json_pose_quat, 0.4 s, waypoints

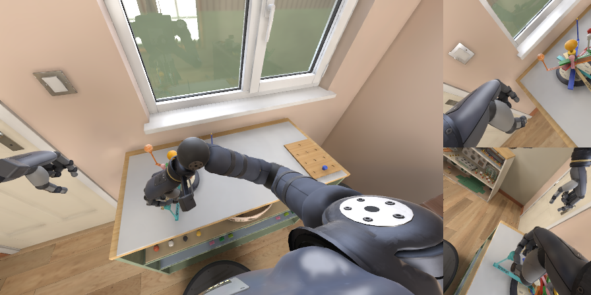R 365 33 185, 0 2 -100, 28 96 2, 0, tips 18 39 107, 19 51 108, 7 44 74, -10 40 66, -21 39 59. L 501 252 270, 2 -1 -100, -94 33 -2, 20, tips 15 -22 125, 15 -72 126, 6 -43 74, -10 -40 66, -21 -39 60. Base. Head -26 46. Camera 123 -35 625, 63 -30 -72, -43 -90 0
{"right": {"position": [0.365, 0.033, 0.185], "rotation": [0.001, 0.140, 0.990, 0.008], "gripper": 0.000, "thumb": [0.018, 0.039, 0.107], "index": [0.019, 0.051, 0.108], "middle": [0.007, 0.044, 0.074], "ring": [-0.010, 0.040, 0.066], "little": [-0.021, 0.039, 0.059]}, "left": {"position": [0.501, 0.252, 0.270], "rotation": [0.005, -0.577, 0.817, -0.010], "gripper": 0.020, "thumb": [0.015, -0.022, 0.125], "index": [0.015, -0.072, 0.126], "middle": [0.006, -0.043, 0.074], "ring": [-0.010, -0.040, 0.066], "little": [-0.021, -0.039, 0.060]}, "base": [0.000, 0.000, 0.000], "head": [-0.449, 0.801]}

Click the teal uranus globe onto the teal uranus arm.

{"right": {"position": [0.357, 0.036, 0.156], "thumb": [0.020, 0.058, 0.094], "index": [0.023, 0.034, 0.095], "middle": [0.007, 0.044, 0.071], "ring": [-0.010, 0.040, 0.063], "little": [-0.021, 0.039, 0.056]}, "left": {"ring": [-0.010, -0.040, 0.065], "little": [-0.022, -0.039, 0.059]}, "base": [0.000, 0.000, 0.001], "head": [-0.452, 0.801]}
